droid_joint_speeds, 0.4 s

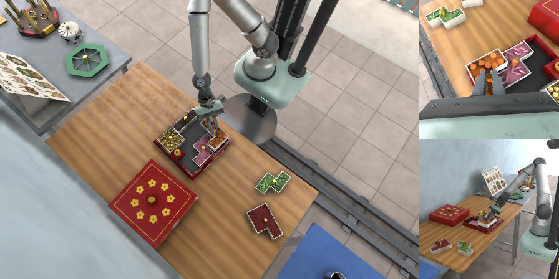R joints 68 40 63 137 -142 -11 -112, 451 56 94, 35 60 -72, 86 -50 0, 12. Torso joints 445. Base. Camera 835 353 1141, -30 -25 -92, -65 76 0

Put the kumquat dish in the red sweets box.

[-0.02, 0.02, -0.01, 0.00, 0.00, 0.02, -0.01, 1.00, 0.000, 0.000, 0.000, 0.000]
